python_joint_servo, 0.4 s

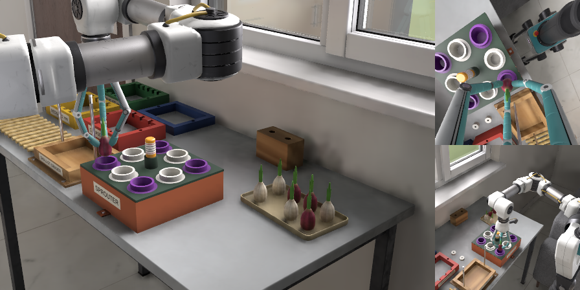R joints 100 18 -87 106 -87 93 147, 417 59 135, 0 -1 -100, -51 86 0, 22, tips 0 -18 199, 15 9 199, -15 8 199. Torso joints 253. Base. Camera -128 -1004 605, 59 72 -38, 78 -63 0
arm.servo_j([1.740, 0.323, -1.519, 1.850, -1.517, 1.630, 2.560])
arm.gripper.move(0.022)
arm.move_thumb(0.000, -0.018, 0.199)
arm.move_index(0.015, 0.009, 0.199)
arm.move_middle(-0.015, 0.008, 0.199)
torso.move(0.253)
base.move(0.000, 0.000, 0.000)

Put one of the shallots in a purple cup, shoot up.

arm.servo_j([1.733, 0.323, -1.522, 1.853, -1.523, 1.623, 2.562])
arm.gripper.move(0.007)
arm.move_thumb(0.000, -0.014, 0.198)
arm.move_index(0.009, 0.004, 0.197)
arm.move_middle(-0.009, 0.005, 0.197)
